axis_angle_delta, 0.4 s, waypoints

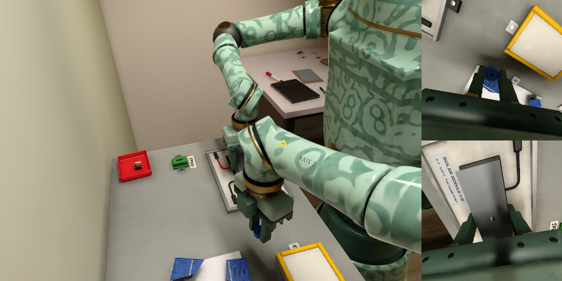R 390 -63 44, 0 0 -100, 100 6 0, 55. L 431 202 93, 0 0 -100, -36 93 0, 25. Base. Camera 562 556 576, -11 -81 -57, -98 17 -6

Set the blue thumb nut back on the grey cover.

right position: 0.0 -0.1 0.3; rotation: -0.71 -0.20 0.68 0.2; gripper: 7.1
left position: -0.1 -0.3 0.1; gripper: 1.6
base: 0.0 0.0 0.0
